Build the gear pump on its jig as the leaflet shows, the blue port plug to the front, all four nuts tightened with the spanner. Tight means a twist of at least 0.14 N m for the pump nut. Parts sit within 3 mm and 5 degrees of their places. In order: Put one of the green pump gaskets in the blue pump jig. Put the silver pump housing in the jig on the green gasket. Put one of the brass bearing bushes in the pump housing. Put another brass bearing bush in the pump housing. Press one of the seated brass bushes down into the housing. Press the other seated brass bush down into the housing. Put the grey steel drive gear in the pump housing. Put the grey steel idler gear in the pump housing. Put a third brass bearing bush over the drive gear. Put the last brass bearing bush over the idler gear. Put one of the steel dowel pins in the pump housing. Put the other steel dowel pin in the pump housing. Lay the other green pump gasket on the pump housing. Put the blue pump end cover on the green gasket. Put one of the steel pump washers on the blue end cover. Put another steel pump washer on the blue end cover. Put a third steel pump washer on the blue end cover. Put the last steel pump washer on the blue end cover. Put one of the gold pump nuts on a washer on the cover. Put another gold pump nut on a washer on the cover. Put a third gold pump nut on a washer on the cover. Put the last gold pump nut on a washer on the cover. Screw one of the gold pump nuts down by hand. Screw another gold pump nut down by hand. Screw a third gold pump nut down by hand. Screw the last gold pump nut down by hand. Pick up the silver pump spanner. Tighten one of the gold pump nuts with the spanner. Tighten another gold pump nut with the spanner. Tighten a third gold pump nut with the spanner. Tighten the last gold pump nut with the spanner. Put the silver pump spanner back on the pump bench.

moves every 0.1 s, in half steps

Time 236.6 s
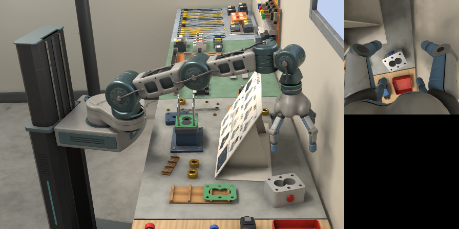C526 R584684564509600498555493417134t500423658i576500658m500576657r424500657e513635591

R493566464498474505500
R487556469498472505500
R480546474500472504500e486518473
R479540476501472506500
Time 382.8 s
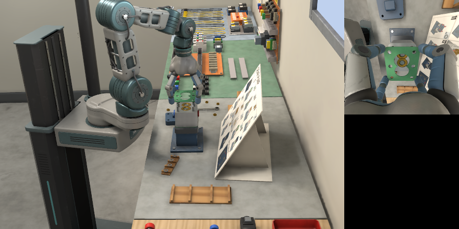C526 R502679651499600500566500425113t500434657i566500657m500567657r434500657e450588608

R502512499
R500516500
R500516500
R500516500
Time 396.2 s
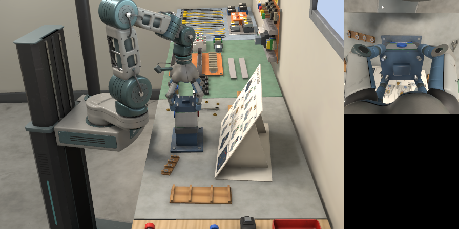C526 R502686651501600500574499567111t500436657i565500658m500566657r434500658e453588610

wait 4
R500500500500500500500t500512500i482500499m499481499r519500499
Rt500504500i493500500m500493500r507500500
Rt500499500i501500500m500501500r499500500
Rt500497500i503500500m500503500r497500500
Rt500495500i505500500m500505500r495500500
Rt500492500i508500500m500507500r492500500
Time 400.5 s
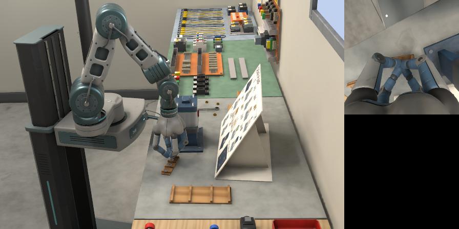C526 R487719610499600500595501530006t500486652i509500651m500511652r491500651e447593605

R499528498t500491505i514500506m500513505r486500506
R499516498t500492505m500512505
hold
hold
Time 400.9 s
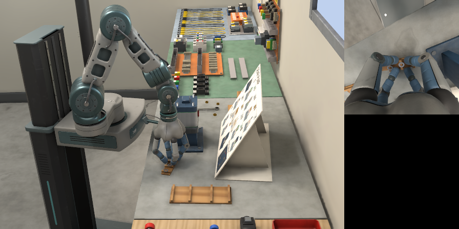C526 R487722610500600500596499529027t500477657i522500657m500523657r478500657e450594605

hold
Rt500493500i488500497m500507500r512500497
Ri483500492r517500492
Ri483500491m500506500r517500491
Ri484500490r516500490
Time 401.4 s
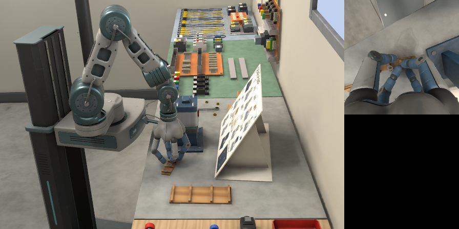C526 R487722610501600500596499529040t500470657i509500651m500529657r490500652e450594605

Ri485500489r515500489
hold
hold
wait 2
R500484500
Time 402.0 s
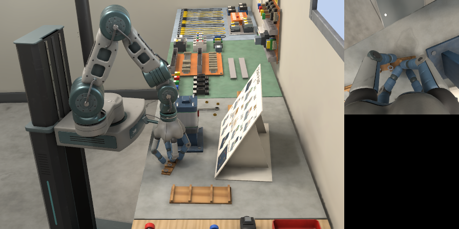C526 R487722610501600500596499529042t500470657i509500651m500530657r491500651e450594605

R501462502500502500500i485500490
R503438512500508500500
R505418522500512500500
R509404535500516500500
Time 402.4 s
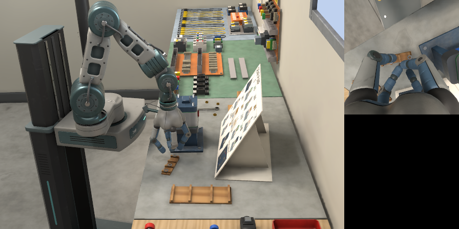C526 R487709612501600500597499525042t500470657i509500651m500530657r491500651e440590604

R512400549501520502500e442488501
R514400559501522502500
R515404565500522500500
R517410569500522500500
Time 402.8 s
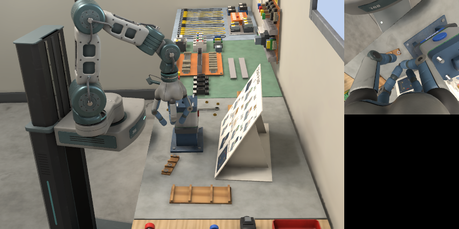C526 R490688624501600500600499509042t500470657i509500651m500530657r491500651e430588604

R517418571501520502500
R516434567501516502500
R514454559501512502500
R511484545500508500500
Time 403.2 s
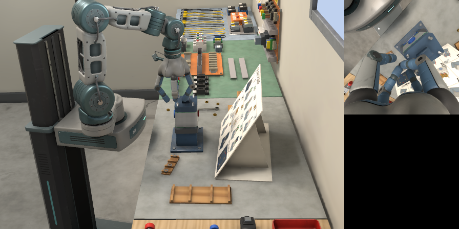C526 R493674638501600500600499497042t500470657i509500651m500530657r491500651e433588604

R507508532500506500500
R504522515
R502526506
R500518500
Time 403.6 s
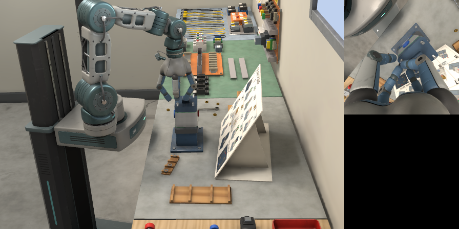C526 R494677642500600500600500494042t500470657i509500651m500530657r491500651e436588606

hold
hold
R500500500
hold
R500506500
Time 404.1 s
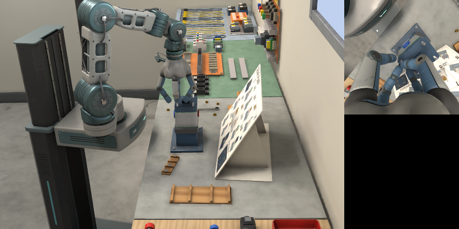C526 R494678642501600500600499494042t500470657i509500651m500530657r491500651e436588606

R500510500
R500512500
R500510500
hold
